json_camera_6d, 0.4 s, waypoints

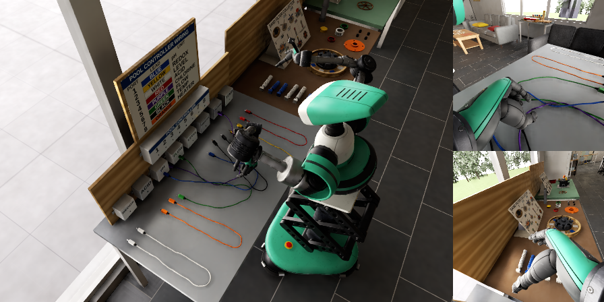R 291 -475 1739, -60 15 79, 52 -68 52, 96, tips 15 -12 123, 21 106 124, 4 106 125, -13 107 122, -28 104 102. L 49 100 1571, -55 68 48, -40 -72 57, 13, tips 15 -27 124, 15 -67 125, 6 -44 74, -10 -40 66, -22 -39 60. Base. Camera 1353, 0 -61 -79
{"right": {"position": [0.291, -0.475, 1.739], "rotation": [-0.607, -0.723, -0.330, 0.521, -0.675, 0.523], "gripper": 0.096, "thumb": [0.015, -0.012, 0.123], "index": [0.021, 0.106, 0.124], "middle": [0.004, 0.106, 0.125], "ring": [-0.013, 0.107, 0.122], "little": [-0.028, 0.104, 0.102]}, "left": {"position": [0.049, 0.100, 1.571], "rotation": [-0.732, -0.127, -0.670, -0.397, -0.719, 0.570], "gripper": 0.013, "thumb": [0.015, -0.027, 0.124], "index": [0.015, -0.067, 0.125], "middle": [0.006, -0.044, 0.074], "ring": [-0.010, -0.040, 0.066], "little": [-0.022, -0.039, 0.060]}, "base": [0.000, 0.000, 0.000]}

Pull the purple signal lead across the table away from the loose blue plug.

{"right": {"position": [0.291, -0.475, 1.739], "rotation": [-0.607, -0.723, -0.330, 0.521, -0.675, 0.522], "gripper": 0.096, "thumb": [0.015, -0.012, 0.123], "index": [0.021, 0.106, 0.124], "middle": [0.004, 0.106, 0.125], "ring": [-0.013, 0.107, 0.122], "little": [-0.028, 0.104, 0.102]}, "left": {"position": [0.040, 0.125, 1.588], "rotation": [-0.732, -0.127, -0.669, -0.397, -0.719, 0.571], "gripper": 0.013, "thumb": [0.015, -0.026, 0.124], "index": [0.015, -0.066, 0.125], "middle": [0.006, -0.044, 0.074], "ring": [-0.010, -0.040, 0.066], "little": [-0.022, -0.039, 0.060]}, "base": [0.000, 0.000, -0.001]}
